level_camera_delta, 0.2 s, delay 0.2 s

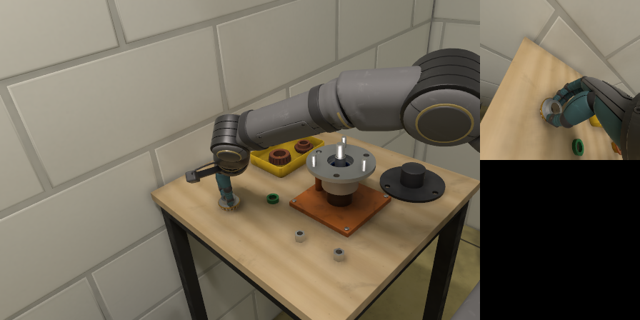R -81 479 659, 0 100 0, -21 0 98, 26, tips 12 19 105, 20 57 106, 5 57 106. Base. Camera 504, -6 51 86, 99 12 0

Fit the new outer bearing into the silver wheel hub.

R500500499500500500484t502518495i499493498m500492497 B500500500
